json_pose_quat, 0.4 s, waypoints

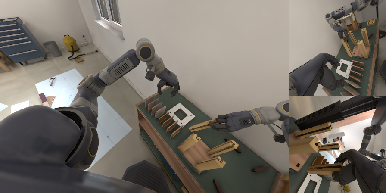R 454 -210 281, 29 52 -80, -81 58 9, 24, tips 15 26 124, 24 66 125, 6 66 125, -10 42 56, -22 41 51. L 453 68 388, 0 1 -100, -33 94 0, 44, tips 15 -17 124, 23 -76 126, 6 -76 125, -10 -40 66, -21 -39 59. Base. Camera 105 31 753, 59 27 -76, 41 -91 0
{"right": {"position": [0.454, -0.210, 0.281], "rotation": [0.259, -0.420, 0.851, 0.179], "gripper": 0.024, "thumb": [0.015, 0.026, 0.124], "index": [0.024, 0.066, 0.125], "middle": [0.006, 0.066, 0.125], "ring": [-0.010, 0.042, 0.056], "little": [-0.022, 0.041, 0.051]}, "left": {"position": [0.453, 0.068, 0.388], "rotation": [0.001, -0.166, 0.986, 0.002], "gripper": 0.044, "thumb": [0.015, -0.017, 0.124], "index": [0.023, -0.076, 0.126], "middle": [0.006, -0.076, 0.125], "ring": [-0.010, -0.040, 0.066], "little": [-0.021, -0.039, 0.059]}, "base": [0.000, 0.000, 0.000]}

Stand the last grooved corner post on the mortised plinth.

{"right": {"position": [0.448, -0.202, 0.263], "rotation": [0.272, -0.469, 0.825, 0.157], "gripper": 0.010, "thumb": [0.018, 0.051, 0.116], "index": [0.022, 0.053, 0.121], "middle": [0.006, 0.054, 0.121], "little": [-0.021, 0.041, 0.052]}, "left": {"thumb": [0.014, -0.017, 0.124], "ring": [-0.010, -0.040, 0.065], "little": [-0.021, -0.039, 0.058]}}
